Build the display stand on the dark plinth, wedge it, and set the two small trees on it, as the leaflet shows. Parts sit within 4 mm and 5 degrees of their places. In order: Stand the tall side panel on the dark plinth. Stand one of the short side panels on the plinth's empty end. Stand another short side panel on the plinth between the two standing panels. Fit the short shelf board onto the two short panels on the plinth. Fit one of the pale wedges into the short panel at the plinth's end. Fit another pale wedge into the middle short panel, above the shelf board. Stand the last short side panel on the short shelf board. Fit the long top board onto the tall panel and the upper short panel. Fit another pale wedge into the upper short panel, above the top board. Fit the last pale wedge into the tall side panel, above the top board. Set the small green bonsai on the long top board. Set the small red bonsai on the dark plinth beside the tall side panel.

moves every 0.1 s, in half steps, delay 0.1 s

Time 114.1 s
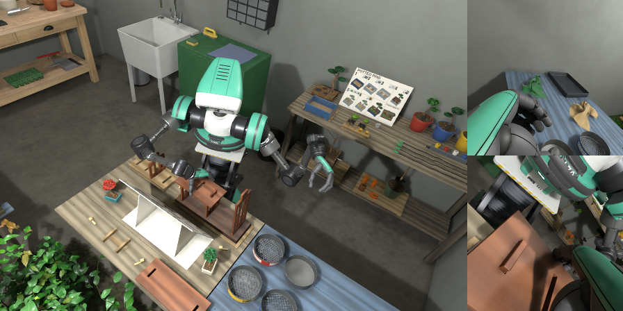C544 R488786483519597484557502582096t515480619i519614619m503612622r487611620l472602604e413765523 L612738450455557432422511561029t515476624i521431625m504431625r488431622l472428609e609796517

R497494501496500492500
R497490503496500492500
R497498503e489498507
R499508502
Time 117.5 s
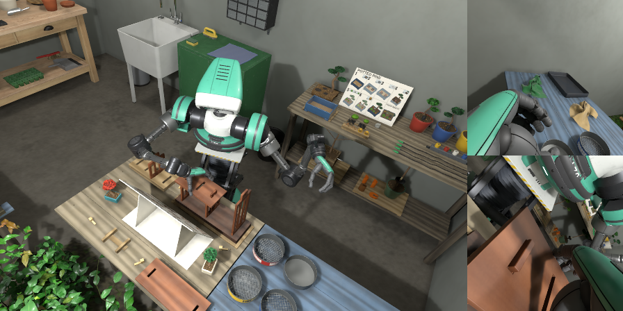C544 R487785483534591475558501582096t514481620i519614619m504612622r487609620l472602604e408769529 L613737450455557432422511561029t515476624i521431625m504431625r488431622l472428609e609796517

Rt503514504
hold
hold
R499506502
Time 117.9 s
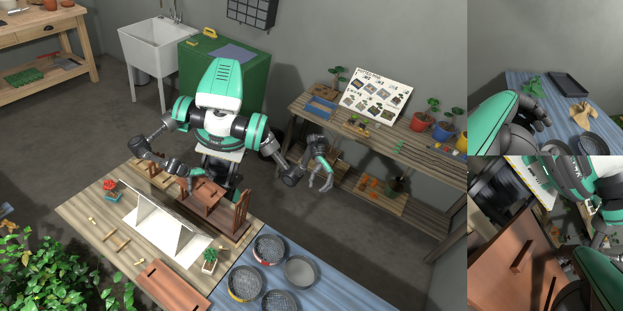C544 R487786483534591475558500582096t512481619i518614619m503612622r486610620l472602604e407770529 L612738450455557432422511561029t515476624i521431625m504431625r488431622l472428609e609796517

R499494502e501490498
R500482500e501484496
R499472502
R499466502t498513503
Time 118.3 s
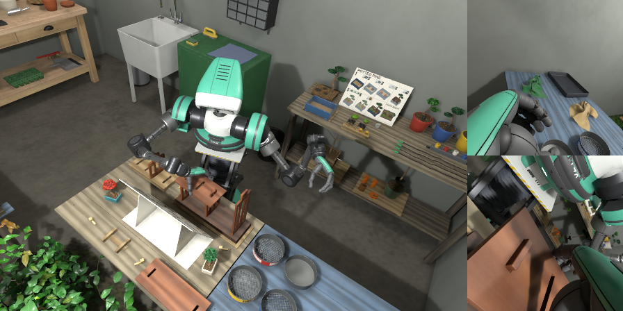C544 R487784483534591476557501582096t517482620i520614619m504612622r487608621l472602604e407768529 L612738450455557432422511561029t515476624i521431625m504431625r488431622l472428609e609796517

R499464502
R499468502t497512503m500490502
R499472502
R499480502t497511503
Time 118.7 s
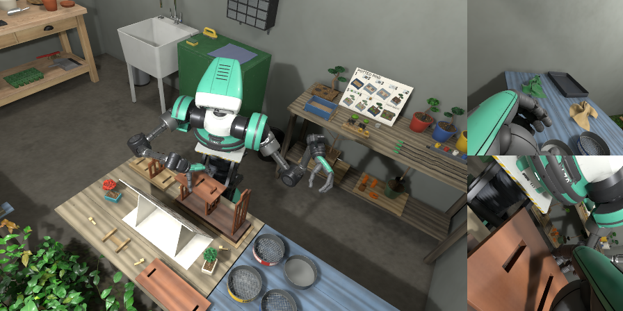C544 R487778483534591476557501582096t516482620i520614619m504613622r488607621l472602604e408766528 L612737450455557432422511561029t515476624i521431625m504431625r488431622l472428609e609796518

hold
hold
R500498500
hold
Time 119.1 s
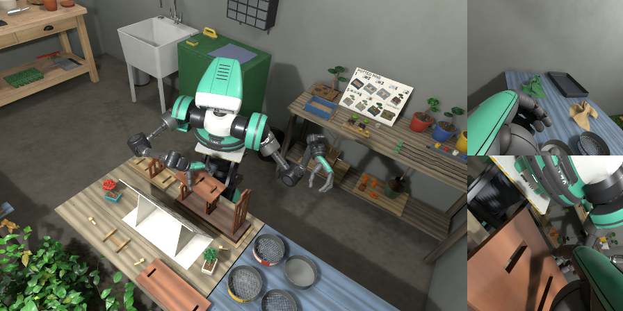C544 R487776483534591476557501582096t516482620i520614619m505612622r488606621l472602604e408765527 L612737450455557432422511561029t515476624i521431625m504431625r488431622l472428609e609796518

hold
hold
R500500500
hold
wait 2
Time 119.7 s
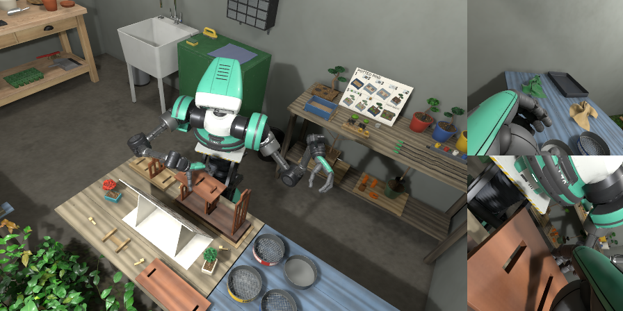C544 R487776483534591476557501582096t516482620i520614619m505612622r488606621l472602604e408765527 L612737450455557432422511561029t515476624i521431625m504431625r488431622l472428609e609796518

R502500501496500499500
R502502501493498496500
R502502501493498496500
R501502503493498496500
hold
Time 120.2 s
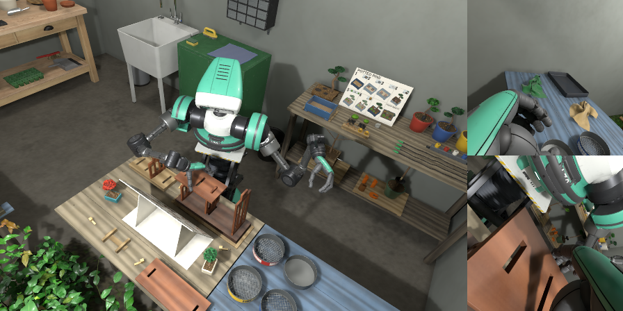C544 R488777483536589473557502582096t516482620i520614619m505612622r488606621l472602604e408766528 L612737450455557432422511561029t515476624i521431625m504431625r488431622l472428609e609796518

hold
R500498500
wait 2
R502498501
R504500501499502502500
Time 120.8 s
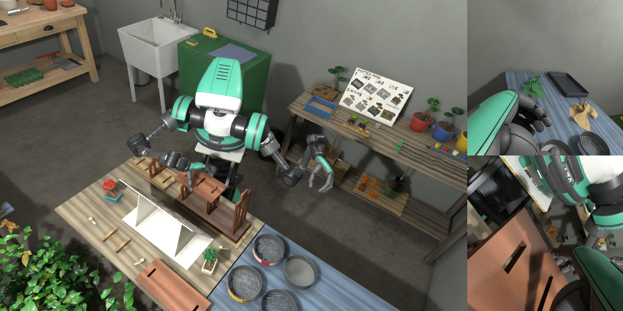C544 R488777483537588471556503582096t516482620i520614619m505612622r488606621l472602604e407766528 L612737450455557432422511561029t515476624i521431625m504431625r488431622l472428609e609796518

R502504501
R502508501
R499510502
R499510502
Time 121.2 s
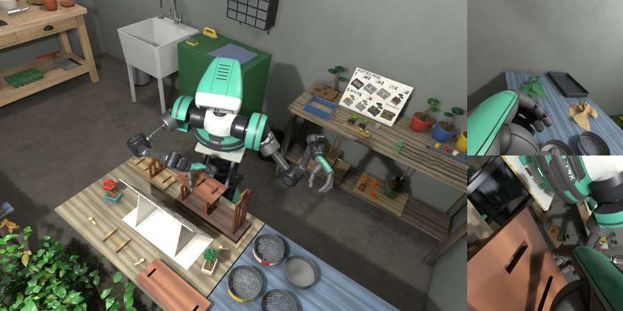C544 R488778483536589471557504582096t516482620i520614619m505612622r488606621l472602604e408767528 L612737450455557432422511561029t515476624i521431625m504431625r488431622l472428609e609796518

hold
R500506500
hold
R500506500500498500500
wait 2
R500498500
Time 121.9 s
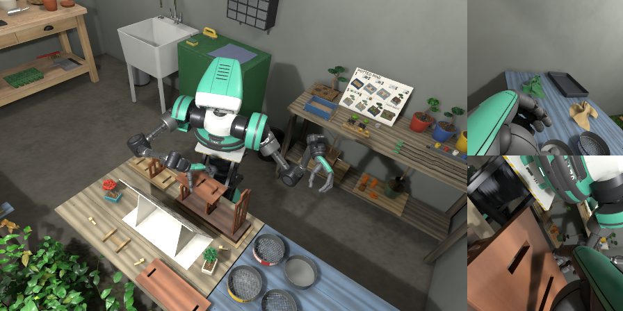C544 R488779483536589471557504582096t514482620i519614619m504612622r488606621l472602604e407767529 L612737450455557432422511561029t515476624i521431625m504431625r488431622l472428609e609796518

R500488500
R502482501
R502480501
R499486502
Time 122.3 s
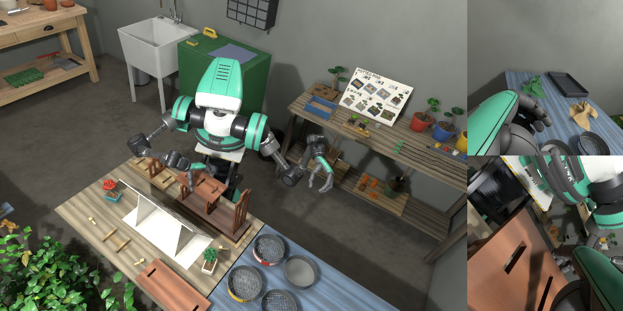C544 R488777483536589471557504582096t515482620i520614619m505612622r488606621l472602604e408766528 L612738450455558432422511561029t515476624i521431625m504431625r488431622l472428609e609796518

hold
R500496500
hold
R500498500
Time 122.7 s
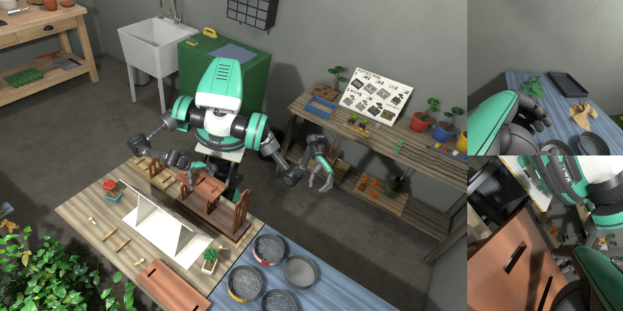C544 R488776483536589471557504582096t515482620i520614619m505612622r488606621l472602604e408766528 L612737450455557432422511561029t515476624i521431625m504431625r488431622l472428609e609796518

R499504502e495498503
R499510502e494500504
R500510500
hold
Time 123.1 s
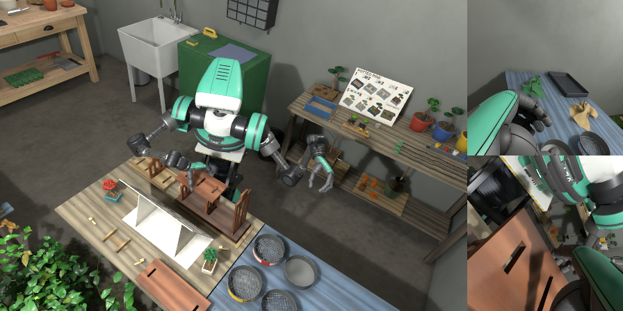C544 R488777483536589471557504582096t515482620i520614619m505612622r488606621l472602604e407766528 L612737450455557432422511561029t515476624i521431625m504431625r488431622l472428609e609796517

hold
R501500503500500500500
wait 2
R500502500502500501500
R500506500503500503500
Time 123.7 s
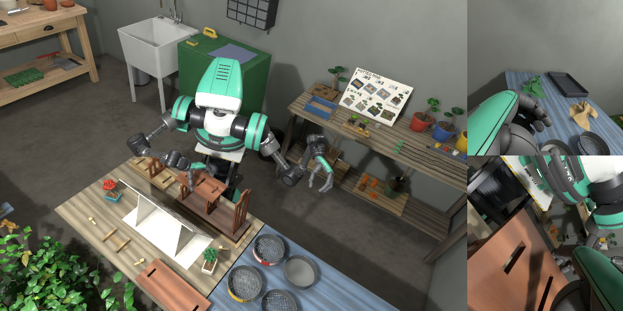C544 R488777483536588471557504582096t515482620i520614619m504612622r488606621l472602604e407766528 L612737450455557432422511561029t515476624i521431625m504431625r488431622l472428609e609796517

R500510500503500503500
R502514501
R500518500
R500522500
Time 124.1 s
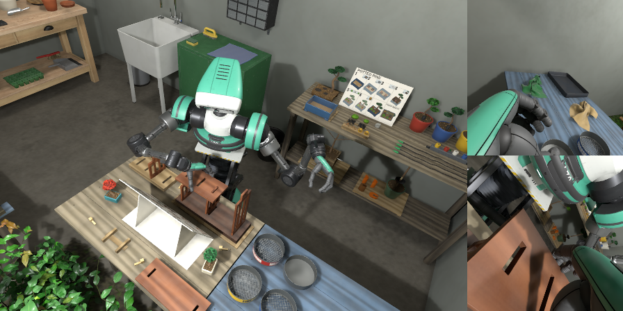C544 R488777483535589471557504582096t513482620i520613619m504612622r487607621l472602604e408766528 L612737450455557432422511561029t515476624i521431625m504431625r488431622l472428609e609796518

Rt502512504
Rt502512504
hold
hold
R501510498
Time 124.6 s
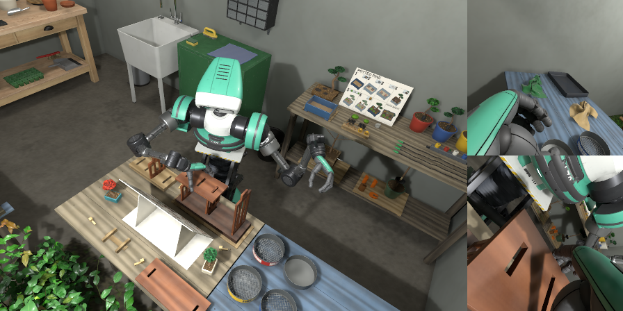C544 R488778483536589472557503582096t511480619i519613619m503612622r486607621l472602604e407766528 L612737450455557432422511561029t515476624i521431625m504431625r488431622l472428609e609796518

R501506498
R503504499
hold
hold
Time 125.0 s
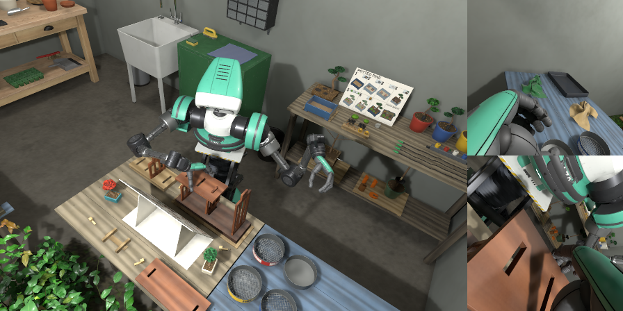C544 R488778483536589472557503582096t513480620i520613620m504611622r487606621l472602604e408766528 L612737450455557432422511561029t515476624i521431625m504431625r488431622l472428609e609796518

hold
L499496502502508494500e516492509
L497494503504516489500e528484518
L494492506507524485500
L492492510508528484500e529474516
